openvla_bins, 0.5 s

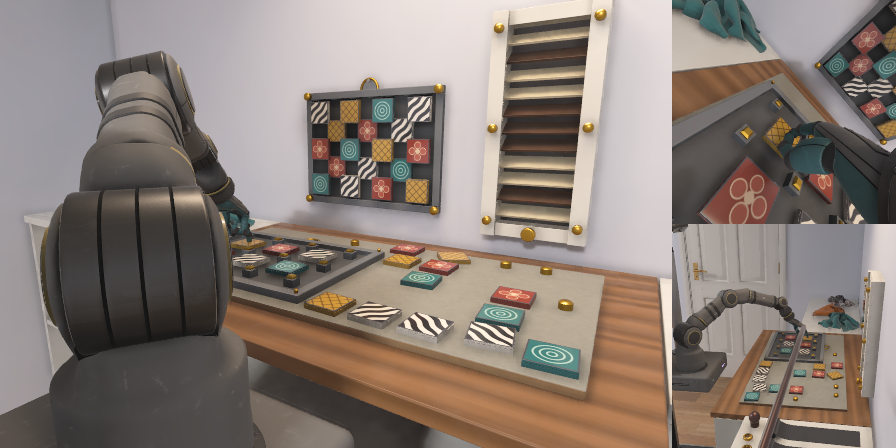R -214 42 922, -4 99 17, 55 -12 83, 0, tips 28 66 79, 21 95 101, 5 34 54. Base. Camera 270, -1 -98 -21

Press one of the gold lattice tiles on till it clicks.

102 109 87 128 128 128 0 128 128 128 129 127 128 128 128 128 128 128 128
